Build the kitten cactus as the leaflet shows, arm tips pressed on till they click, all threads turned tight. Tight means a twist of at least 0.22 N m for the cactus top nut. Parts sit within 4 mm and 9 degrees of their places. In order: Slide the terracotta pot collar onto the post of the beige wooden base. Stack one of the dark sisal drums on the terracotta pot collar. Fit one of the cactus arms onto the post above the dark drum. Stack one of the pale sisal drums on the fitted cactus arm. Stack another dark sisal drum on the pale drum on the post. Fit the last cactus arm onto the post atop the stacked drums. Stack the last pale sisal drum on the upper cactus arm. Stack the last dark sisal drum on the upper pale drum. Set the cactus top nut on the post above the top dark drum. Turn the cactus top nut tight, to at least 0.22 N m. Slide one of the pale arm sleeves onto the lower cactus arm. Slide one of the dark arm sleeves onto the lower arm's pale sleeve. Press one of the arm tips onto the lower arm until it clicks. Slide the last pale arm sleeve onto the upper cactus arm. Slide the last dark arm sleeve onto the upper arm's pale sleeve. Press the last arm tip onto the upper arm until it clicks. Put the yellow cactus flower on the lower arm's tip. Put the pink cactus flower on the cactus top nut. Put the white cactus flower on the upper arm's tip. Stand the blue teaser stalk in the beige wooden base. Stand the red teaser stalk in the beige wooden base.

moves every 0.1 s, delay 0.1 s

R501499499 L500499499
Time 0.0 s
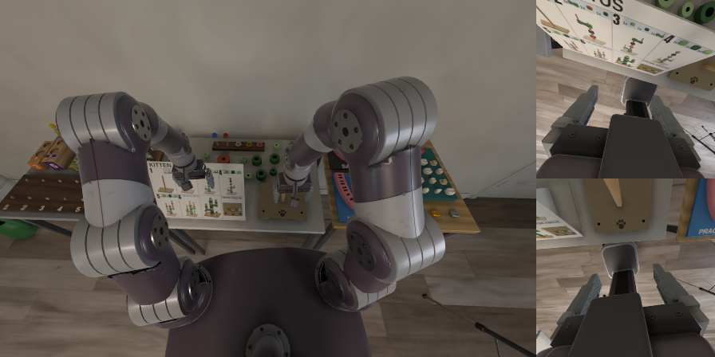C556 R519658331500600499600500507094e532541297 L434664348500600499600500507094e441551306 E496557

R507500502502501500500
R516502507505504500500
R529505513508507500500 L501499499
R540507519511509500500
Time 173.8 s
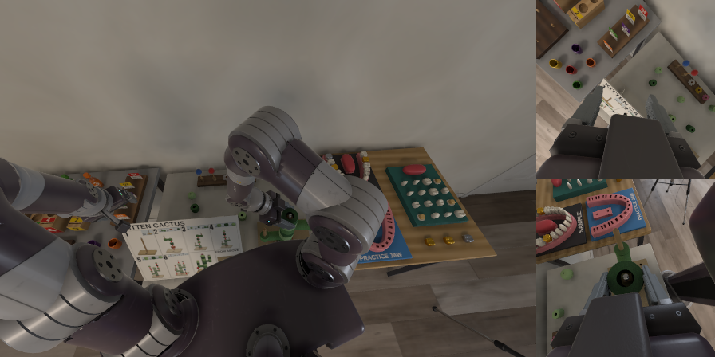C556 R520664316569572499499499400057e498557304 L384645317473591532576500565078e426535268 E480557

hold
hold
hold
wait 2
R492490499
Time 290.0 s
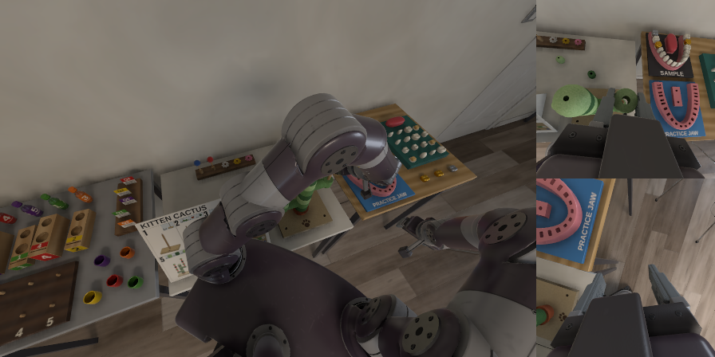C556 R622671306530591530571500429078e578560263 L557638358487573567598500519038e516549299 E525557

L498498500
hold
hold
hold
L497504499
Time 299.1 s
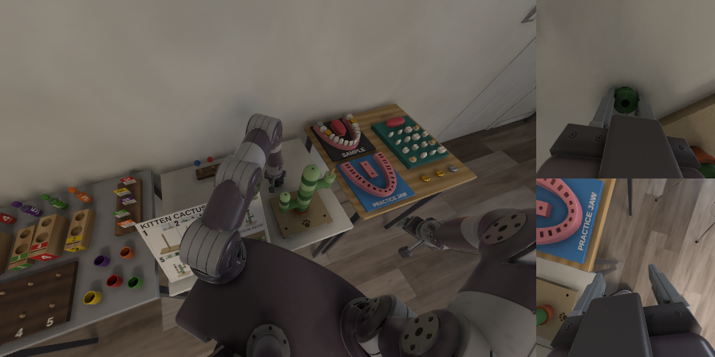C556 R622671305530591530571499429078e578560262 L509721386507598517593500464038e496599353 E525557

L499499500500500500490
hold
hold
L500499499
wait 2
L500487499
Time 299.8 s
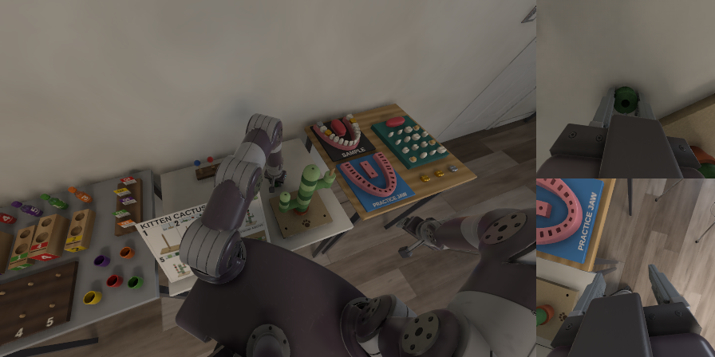C556 R622671305530591530571499429078e578560262 L509721386507598517593500465038e496599353 E525557

L500474499
L501461498
L503452497500501500500
L507448495500502500500
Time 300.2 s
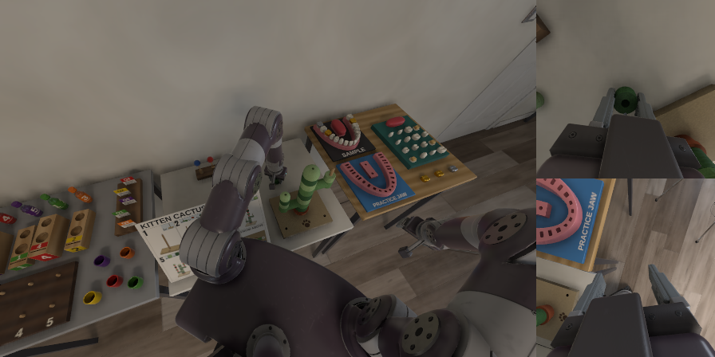C556 R622671305530591530571499429078e578560262 L509711386507598518593500464038e496589351 E525557

L510448494500503500500
L513448493499504500500
L516449491499506500500
L519451489499506500500
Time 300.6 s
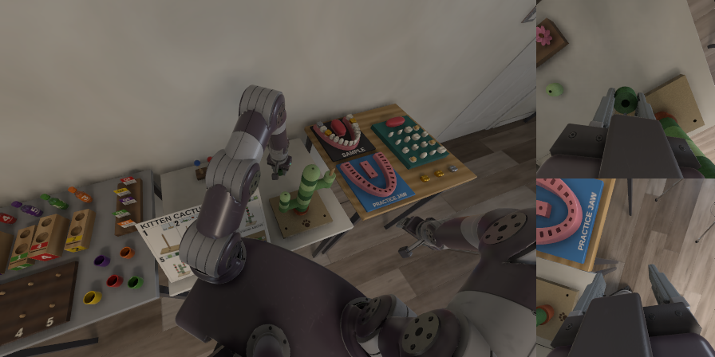C556 R622671305530591530571499429078e578560262 L514689384508598518592500460038e496571343 E525557

L522453488499507500500
L525454487499508500500
L528455485500508500500
L529457484500509500500
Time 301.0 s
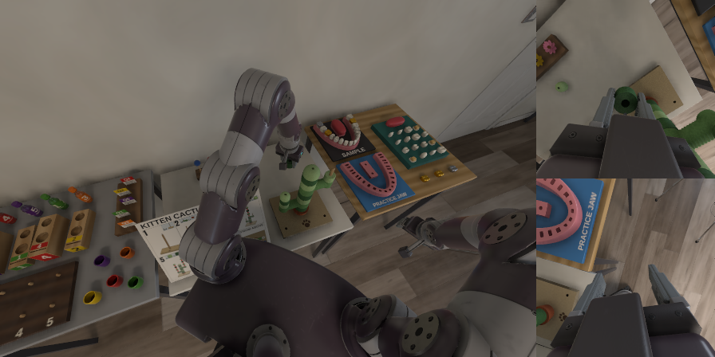C556 R622671305530591530571499429078e578560262 L523669379509598517587500451038e497557332 E525557

L530459483499509500500
L531460482499509500500
L532462481499510500500
L534463478500511499500
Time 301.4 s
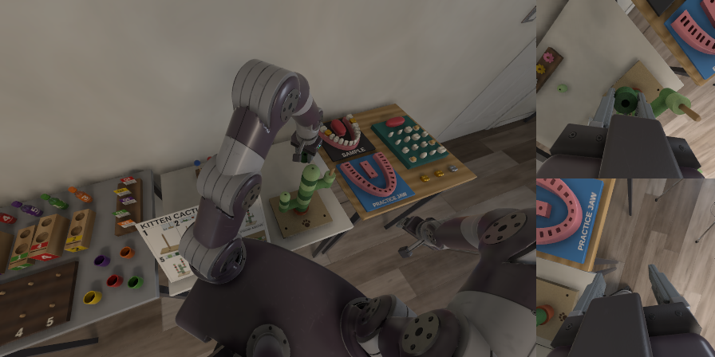C556 R622671305530591530571499429078e578560262 L536651373511598515580501440038e498549321 E525557

L534467475500511499500
L531474474499511500500
L528483475499510500500
L521491480
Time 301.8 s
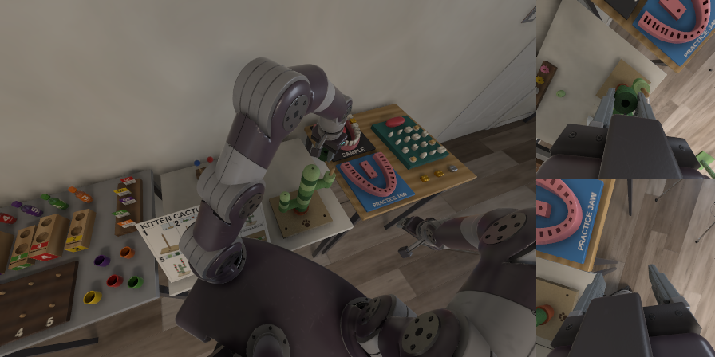C556 R622671305530591530571499429078e578560262 L550637363513598514569501428038e500545312 E525557

L513496486500502499500
L506498493
hold
hold
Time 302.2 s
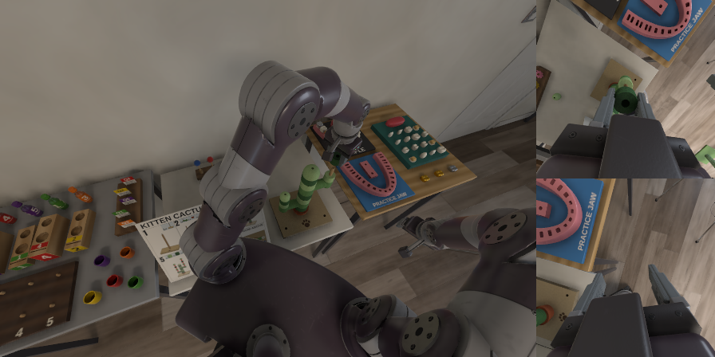C556 R622671305530591530571500429078e578560262 L557635357514598513566500424038e502544309 E525557

hold
L499499499
hold
L498499499
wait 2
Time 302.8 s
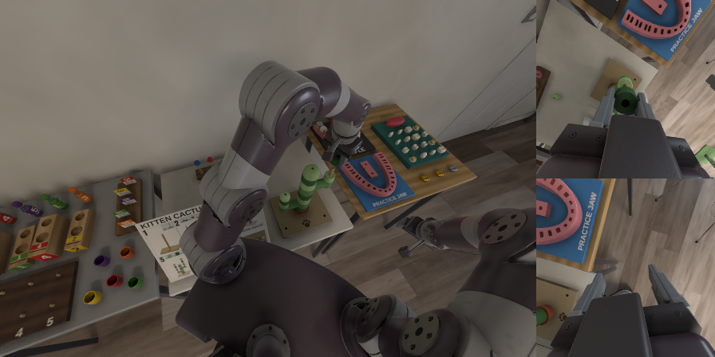C556 R622671305530591530571500429078e578560262 L557635357515598513566500424038e502544309 E525557

hold
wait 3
L499505498
L500511498
L500514498
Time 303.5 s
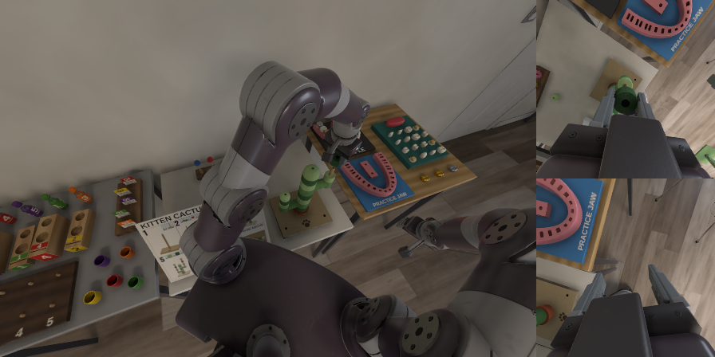C556 R622671305530591530571500429078e578560262 L557637356514598513566500425038e503544309 E525557

L500513498
L500511498
L499511499
L499515499
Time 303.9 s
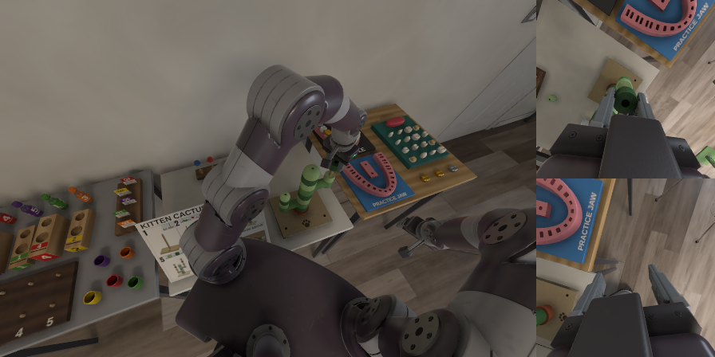C556 R622671305530591530571500429078e578560262 L557643356514598513566500425038e505546311 E525557

L499520499
L499519500
L499515500
L499511499
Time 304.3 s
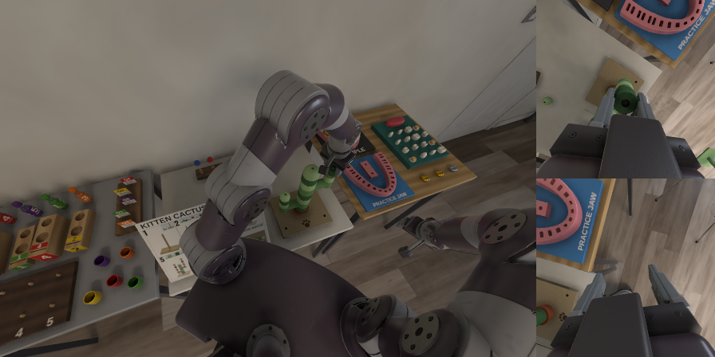C556 R622671305530591530571500429078e578560262 L557651356514598513566500424038e507549313 E525557

L498508499
L499504499
hold
hold
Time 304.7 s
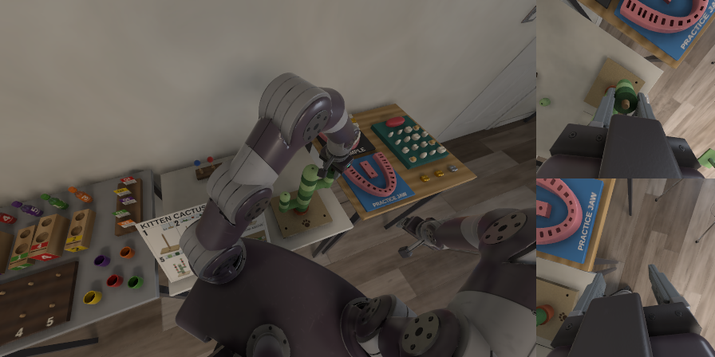C556 R622671305530591530571500429078e578560262 L557654356514598513566500424038e509551314 E525557

L499499500
hold
hold
hold
L499499499500500500522
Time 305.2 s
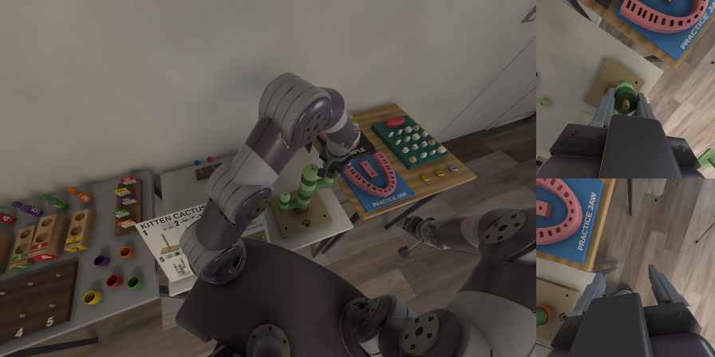C556 R622671305530591530571500429078e578560262 L557654356514598513566500424038e509551314 E525557

hold
hold
hold
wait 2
L497488498
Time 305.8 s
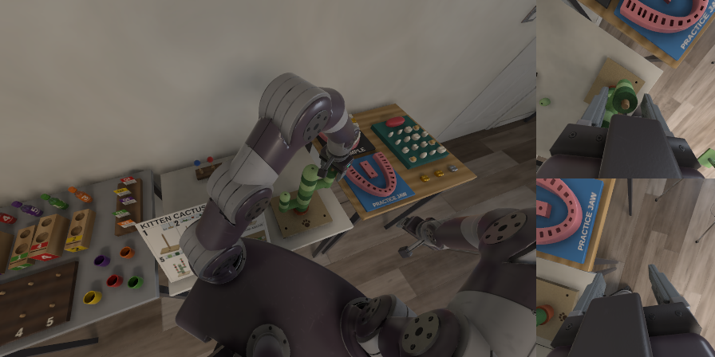C556 R622671305530591530571500429078e578560262 L557654356514598513566500424060e509551314 E525557

L493476498
L482469505500498499500
L472471514500495499500
L465487525501491499500
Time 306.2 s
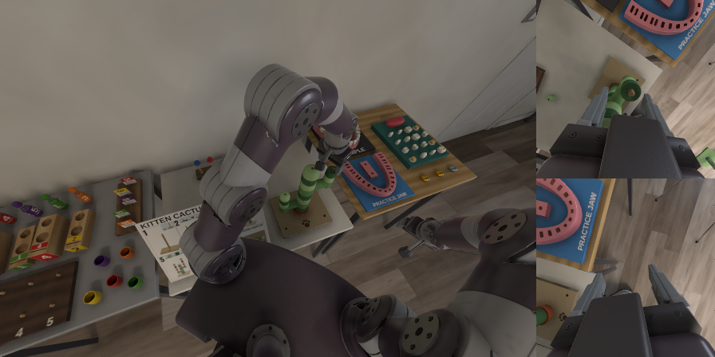C556 R622671305530591530571500429078e577560263 L552644357515598513567499426060e504546312 E525557

L462506533502488499500
L461516536502486499500
L460519535502486500500
L459519533502487499500
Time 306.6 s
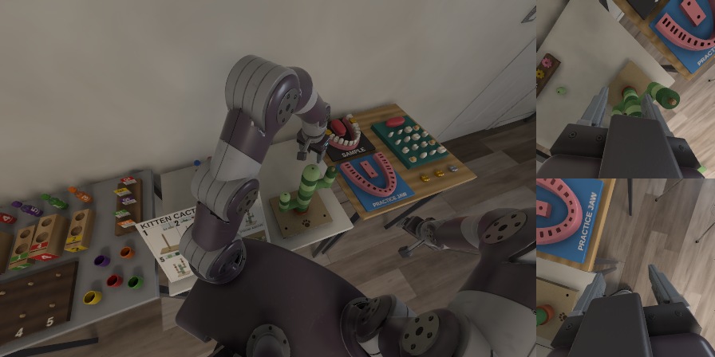C556 R622671305530591530571500429078e578560262 L537646371514597517579499439060e497545316 E525557

L457519530502487499500
L455520527502487499500
L454520525503487500500
L452521521503486500500
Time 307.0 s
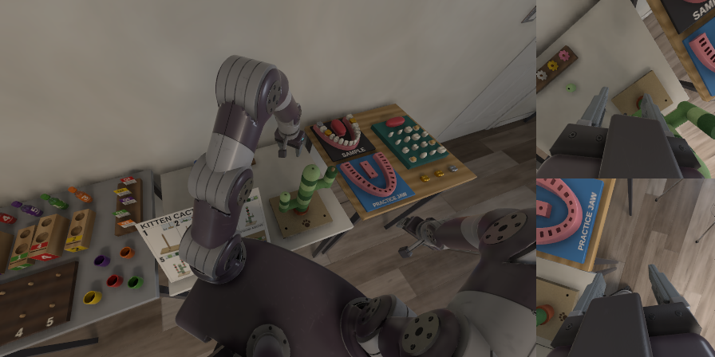C556 R622671305530591530571500429078e578560262 L519655384512597522589499455060e491549325 E525557

L451520517503486500500
L449519512503487500500
L448520509503487500500
L448521505503487500500
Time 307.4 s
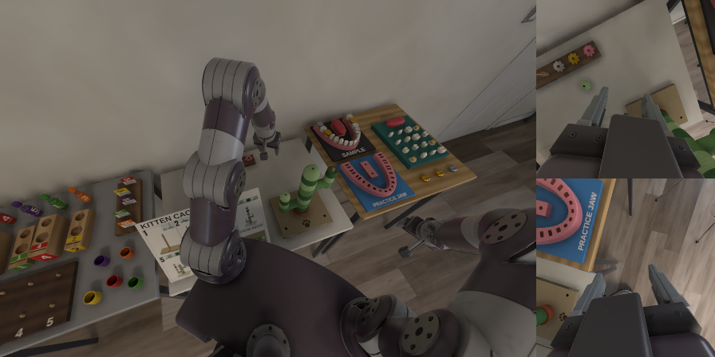C556 R622671305530591530571500429078e578560262 L498664391508596527596499473060e483553332 E525557

L448522502503487500500
L449526500502487500500
L453530500502488501500
L459536501503490501500
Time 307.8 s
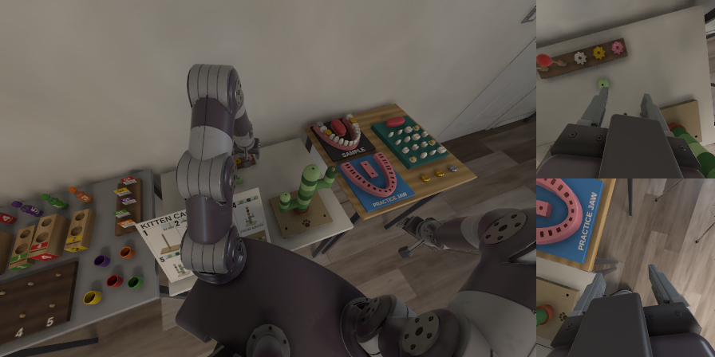C556 R622671305530591530571500429078e578560262 L477674392503595531600499492060e474558338 E525557

L466540500503491500500
L472544500503493500500
L477548499503495500500
L485547499503496500500
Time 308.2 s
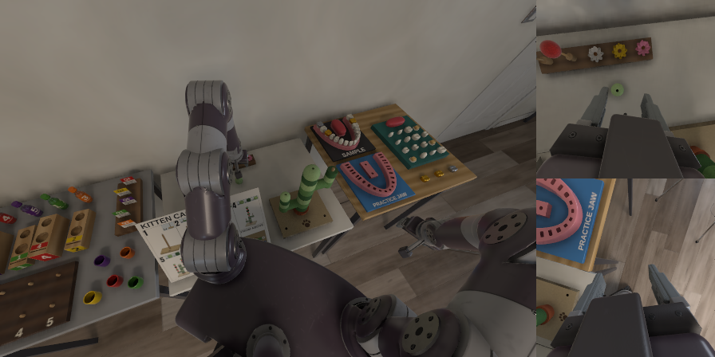C556 R622671305530591530571500429078e578560262 L464692393499594535600500504060e467570347 E525557

L492543499
L496534499
L499522499
L500511498
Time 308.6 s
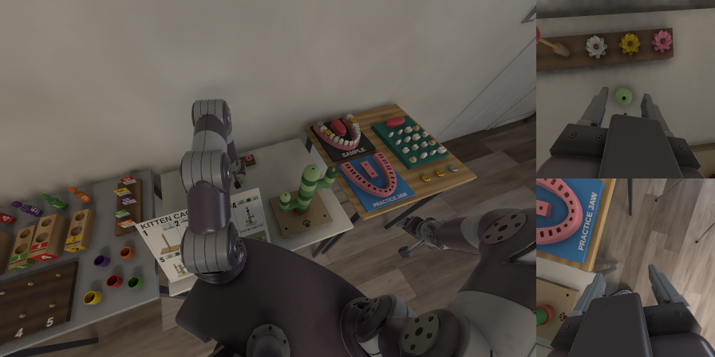C556 R622671305530591530571499429078e578560262 L461709393498593536600499506060e464587353 E525557

hold
hold
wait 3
L501500500
hold
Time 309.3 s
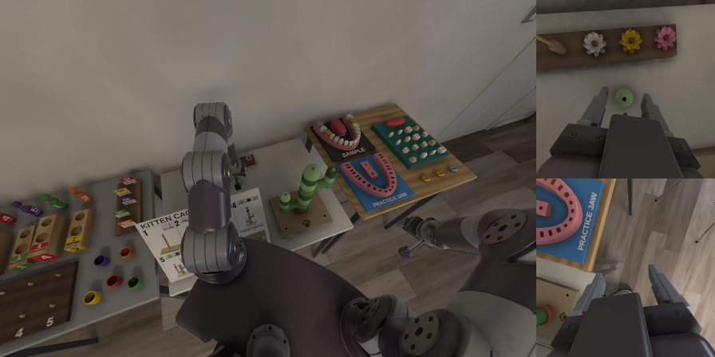C556 R622671305530591530571499429078e578560262 L461711392498593537600499506060e463589354 E525557

L500499499
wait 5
L500500499
L500502498
L501504497
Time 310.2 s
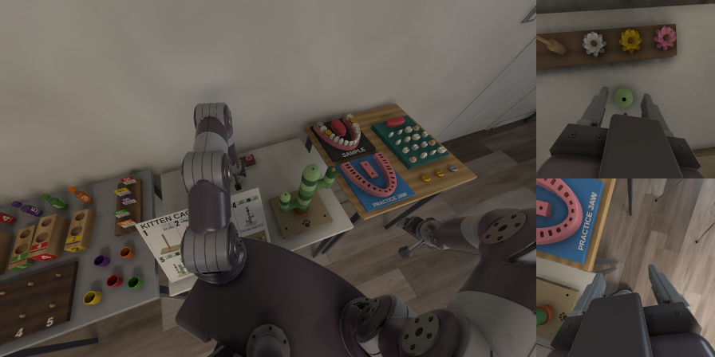C556 R622671305530591530571499429078e578560262 L461711392498593537600499506060e464590354 E525557

L501504496
L500504496501500501500
L500504497
L500505498
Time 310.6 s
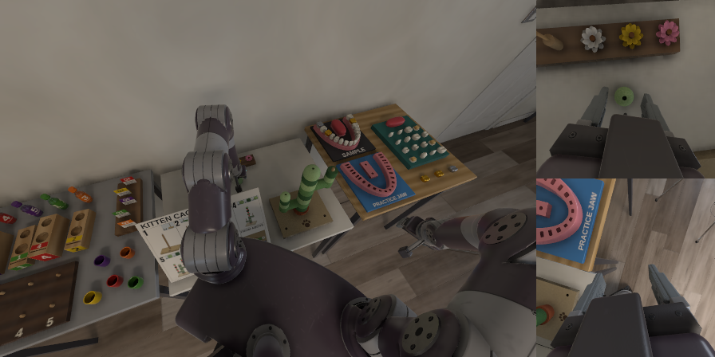C556 R622671305530591530571499429078e578560262 L461714391497593537600500506060e464592354 E525557

L500505499
L500504500
L500504500
L500505499
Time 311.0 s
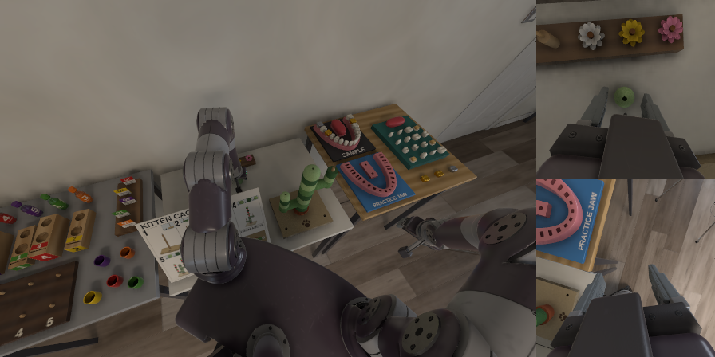C556 R622671305530591530571499429078e578560262 L461716391497593537600500506060e464594355 E525557

L500505499
L500505499
L500504499
L500504499
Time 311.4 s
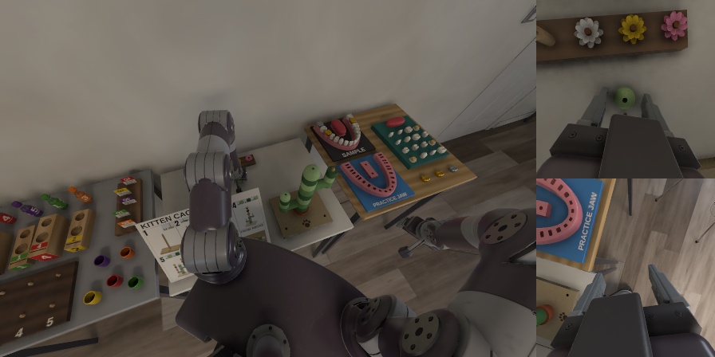C556 R622671305530591530571499429078e578560262 L462719391497593537600500506060e464596355 E525557

L500505499
L500504499
hold
hold
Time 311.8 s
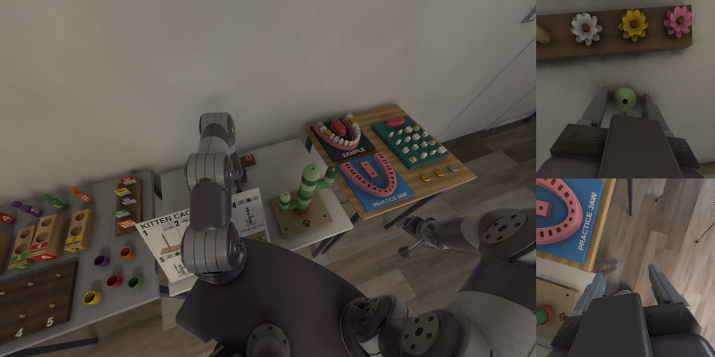C556 R622671305530591530571499429078e578560262 L462721391497593537600500506060e464599356 E525557

L500499499500500500460
L500499499500500500460
L500499499500500500460
hold
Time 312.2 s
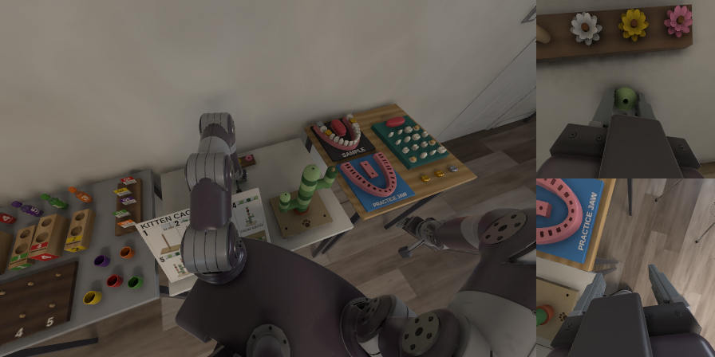C556 R622671305530591530571499429078e578560262 L462721391497593537600500506039e464599356 E525557

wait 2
L500486500
L503472500
L514462500500503500500
L527458502500507500500
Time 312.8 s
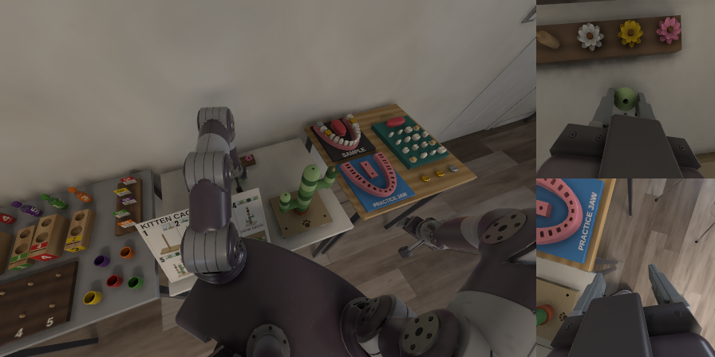C556 R622671305530591530571499429078e578560262 L463713391498593537600500506039e465593355 E525557

L538460504500510500500
L545464505500511499500
L547467505500512499500
L547467504499512500500
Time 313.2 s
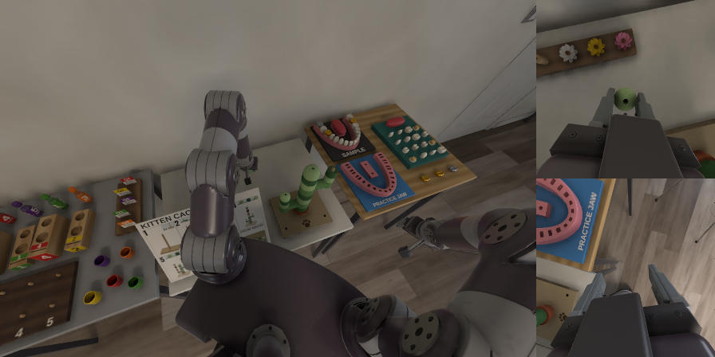C556 R622671305530591530571499429078e578560262 L479697393503593538600500492039e474579350 E525557

L548466502499512500500
L548465501500512499500
L547465498500511499500
L547464495500511500500
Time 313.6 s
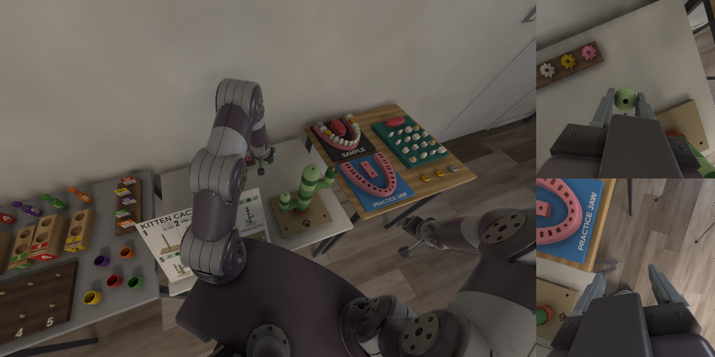C556 R622671305530591530571499429078e578560262 L498683394509593536597500474039e484568343 E525557

L547464490500512500500
L546463486500512500500
L544463482500511499500
L542463479500511499500
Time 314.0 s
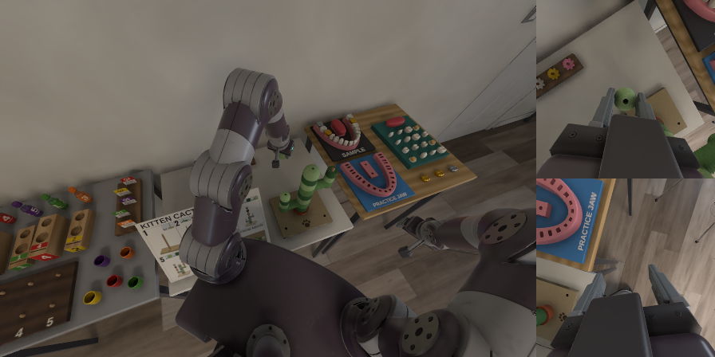C556 R622671305530591530571499429078e578560262 L517667390515593534591501459039e491558334 E525557

L539463475500511499500
L537464471499511500500
L536465469499512500500
L535467468499512500500
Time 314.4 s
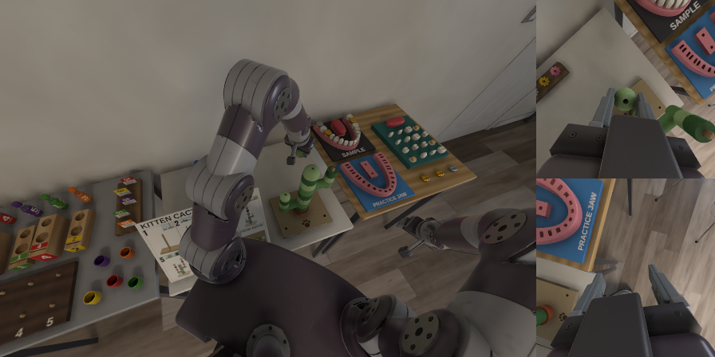C556 R622671305530591530571499429078e578560262 L534652380520593532583501445039e495549322 E525557

L536470466499512499500
L536473465500513499500
L534480465500513500500
L531486467499511500500
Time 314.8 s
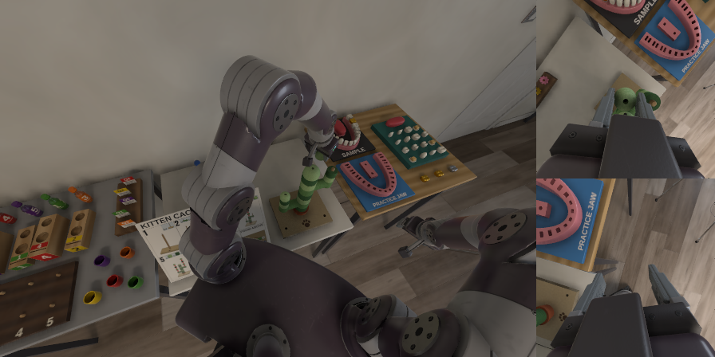C556 R622671305530591530571499429078e578560262 L549640366526593528572501431039e496543311 E525557

L524492475499507499500
L515496483
L507498491
L501499497500501500500
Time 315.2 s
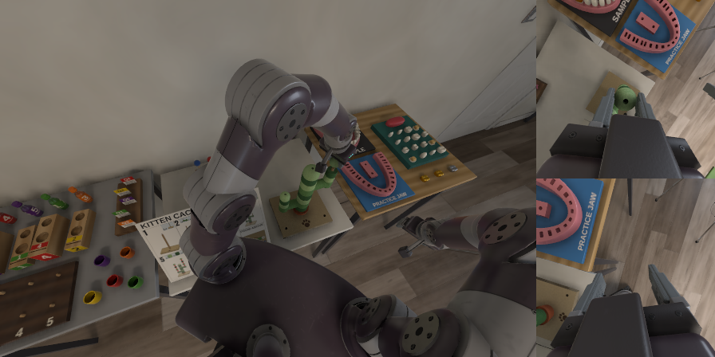C556 R622671306530591530571500429078e578560263 L557637356528593525566500425039e499542306 E525557

hold
hold
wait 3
L498499499
hold
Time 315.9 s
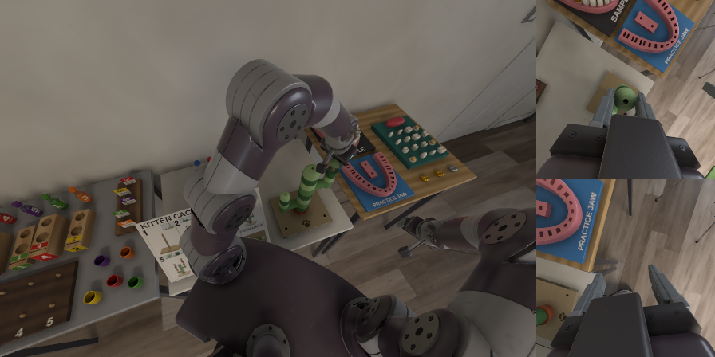C556 R622671305530591530571500429078e578560262 L558637356528593525565500424039e499542306 E525557

hold
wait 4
L499500500
L499502500
L499504499
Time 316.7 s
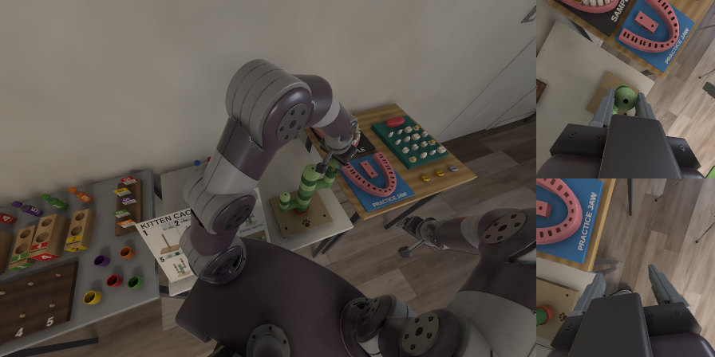C556 R622671305530591530571500429078e578560262 L558638356528593525565500424039e499542306 E525557

L498505499
L498505499
L498505499
L499505499
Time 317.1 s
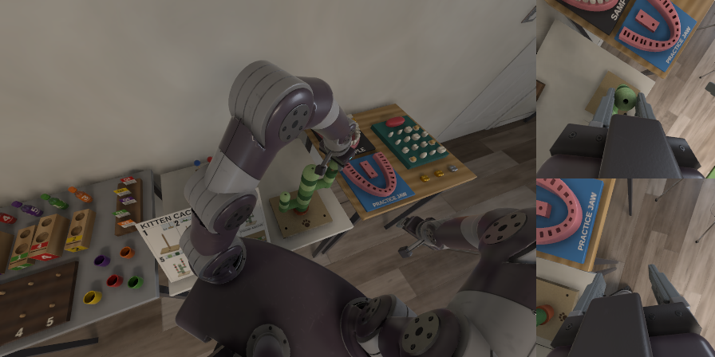C556 R622671305530591530571500429078e578560262 L557640356528593525565500424039e500543306 E525557

L499505499
L499505499
L499505499
L499505500
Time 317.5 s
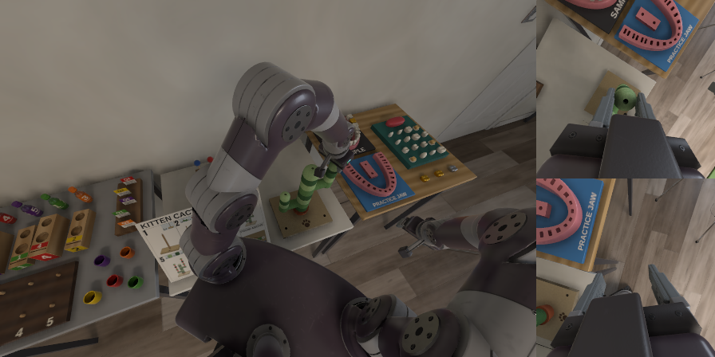C556 R622671305530591530571500429078e578560262 L557643356528593524565500424039e501544307 E525557

L499505500
L499504499
L499503499
hold
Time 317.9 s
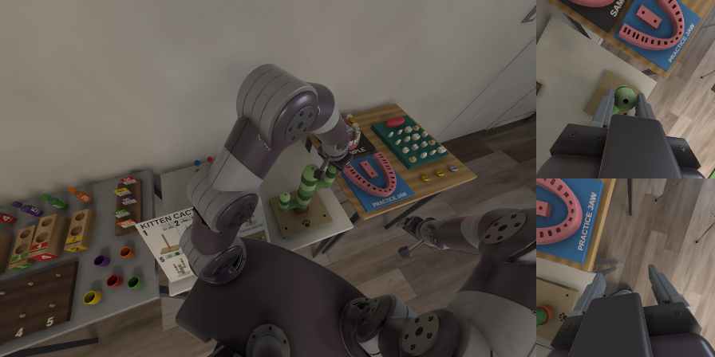C556 R622671305530591530571500429078e578560262 L557645356528593524565500424039e502545308 E525557

hold
hold
L499503499
L499507499
L498509499
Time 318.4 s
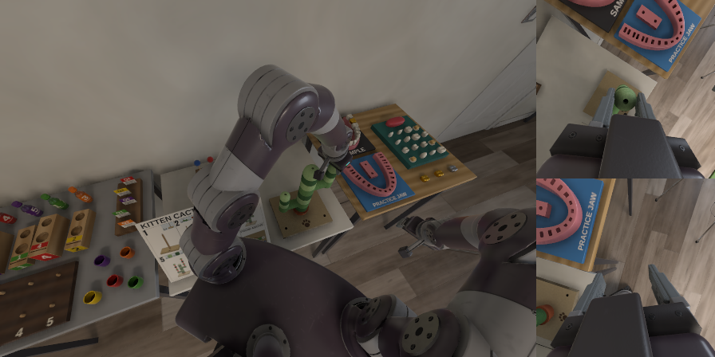C556 R622671306530591530571500429078e578560263 L558646356528593525565500424039e502545309 E525557

L498511499
L499511499
L499511499
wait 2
L499508499
L499504499
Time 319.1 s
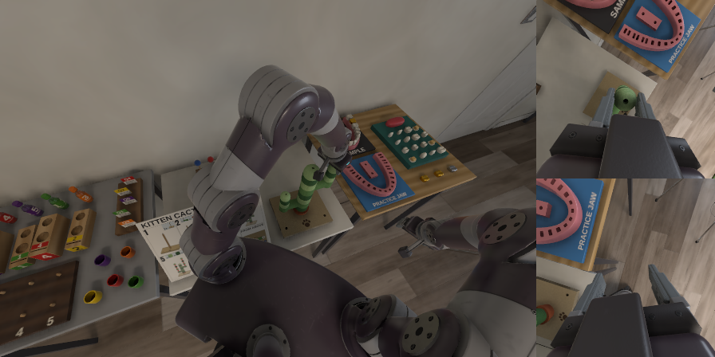C556 R622671306530591530571500429078e578560263 L558646357529592526565500424039e503545309 E525557

L499501499
L499498499
hold
hold
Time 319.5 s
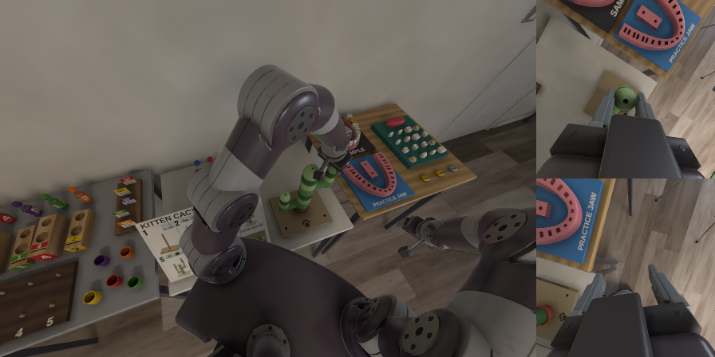C556 R622671305530591530571500429078e578560262 L557646356528593525565500424039e502545308 E525557

L499497499
hold
hold
L499499499
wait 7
L499499499500500500521
hold
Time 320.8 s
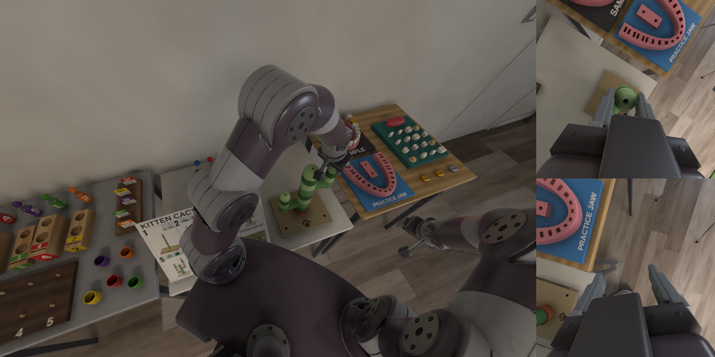C556 R622671305530591530571500429078e578560262 L557646356528593525565500424039e502545308 E525557

hold
hold
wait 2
L495487496
L491474494
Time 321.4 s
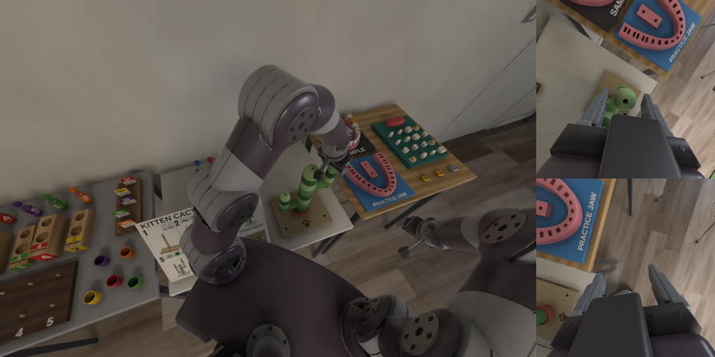C556 R622671305530591530571500429078e578560262 L557646356528593525565500424060e502545308 E525557

L487464498500499500500
L482464506499498501503
L476484521498496501500
L471507534498493501500
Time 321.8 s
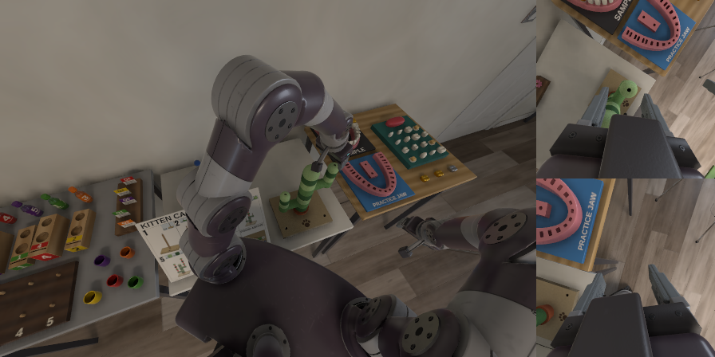C556 R622671306530591530571500429078e578560263 L552633356527593525566500425060e494539304 E525557

L468521540499491502500
L469524540499491502500
L469526538499492502500
L468528537499492502500
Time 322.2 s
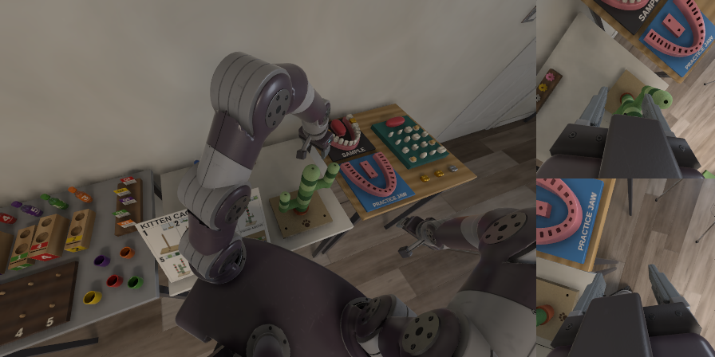C556 R622671305530591530571500429078e578560262 L540639371523594525574499433063e493543313 E525557

L468528536499493501500
L468529536499493501500
L467529534500493502500
L465530533500493502500
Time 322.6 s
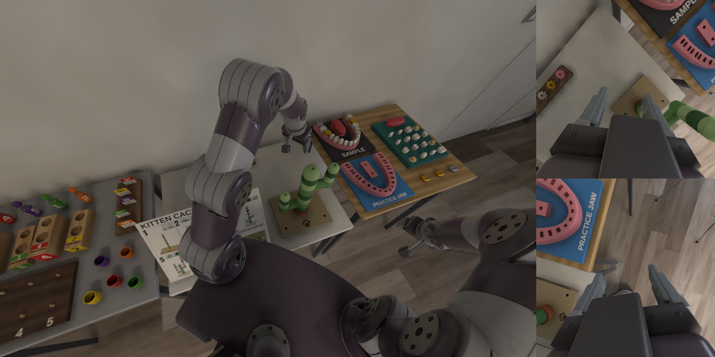C556 R622671305530591530571500429078e578560262 L527652387519595524581499441063e492551326 E525557

L463530530499494501500
L462530527499494501500
L460530525499494501500
L459531522499494501500
